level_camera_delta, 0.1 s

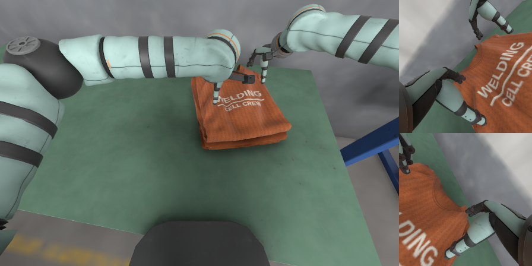R 201 343 472, 0 100 0, -29 0 96, 81, tips 13 -11 103, 18 88 105, 3 89 105. L 48 343 380, 0 100 3, -2 3 -100, 81, tips 13 10 103, 18 -87 105, 3 -89 105. Base. Head 0 45. Camera 471, 0 85 53, 100 0 0

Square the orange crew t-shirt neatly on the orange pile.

R496508504501502500500t500500500i500501500m500500501 L503508494499498500500t500500500i500498499m500500500 B500500500 E500500
